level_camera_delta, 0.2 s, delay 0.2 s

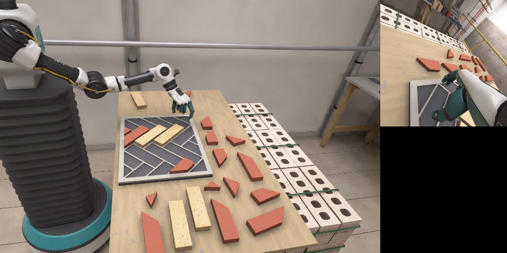R 12 649 1052, 0 100 0, 89 0 -46, 74, tips 15 2 125, 23 91 125, 6 91 125, -10 40 66, -22 39 60. Base. Camera 1616, 5 57 82, 100 -8 0

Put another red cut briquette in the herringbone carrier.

R504503503499500501500t500500500i500500500m500500500l500500499 B551539617
